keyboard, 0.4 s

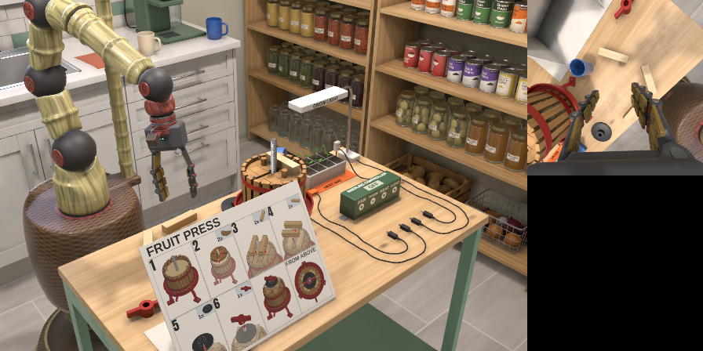R -227 760 1251, 13 98 -15, -98 15 15, 67. Base. Camera 948, 0 50 87, 100 1 0

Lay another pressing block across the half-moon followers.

> a64 f61 w19 k7 q10 j4
